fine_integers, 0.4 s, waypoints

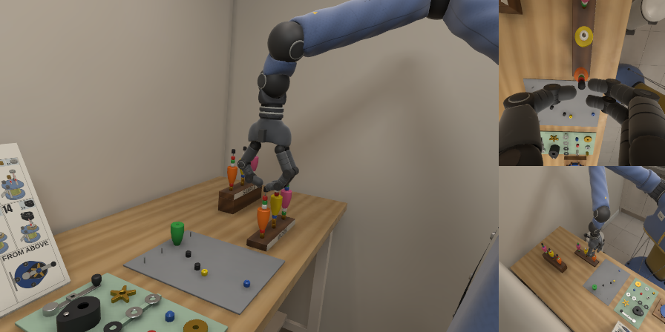R 678 -30 159, -1 0 -100, -88 -48 1, 16, tips 0 -20 158, 15 18 160, -15 18 160. Base. Camera 43 453 393, 81 -55 -22, -54 -84 7
67756,-2967,15880,26964,-15967,-79,1581,0,-2018,15846,1517,1834,16036,-1517,1793,16009,0,0,0

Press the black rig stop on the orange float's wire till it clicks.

66765,-4234,16805,26961,-15964,-86,1582,0,-2092,15845,1517,1886,16031,-1517,1809,16001,-4,9,1
